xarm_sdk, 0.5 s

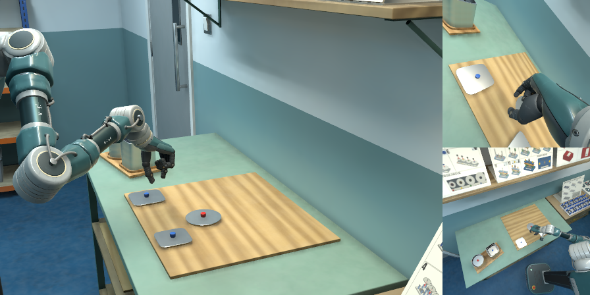R 197 -440 953, -1 -1 -100, 79 -62 0, 16, tips 15 25 124, 15 68 126, 7 44 74, -10 41 66, -21 39 60. Base. Camera -1221 -682 1510, 95 4 -32, 3 -100 -2
arm.set_servo_cartesian([197.3, -440.5, 952.9, 179.9, 0.6, 52.0])
arm.set_gripper_position(139)
arm.move_thumb(14.8, 25.3, 124.2)
arm.move_index(15.0, 68.5, 125.6)
arm.move_middle(6.6, 43.6, 73.9)
arm.move_ring(-9.8, 40.5, 66.2)
arm.move_little(-21.4, 38.7, 59.6)
base.move(0.0, 0.0, 0.0)

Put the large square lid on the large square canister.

arm.set_servo_cartesian([83.3, -486.1, 937.2, 179.7, 0.6, 47.6])
arm.set_gripper_position(138)
arm.move_thumb(14.8, 25.4, 124.2)
arm.move_index(14.8, 68.8, 125.5)
arm.move_middle(6.5, 43.6, 73.9)
arm.move_little(-21.2, 38.6, 59.7)
base.move(0.1, 0.0, 0.0)
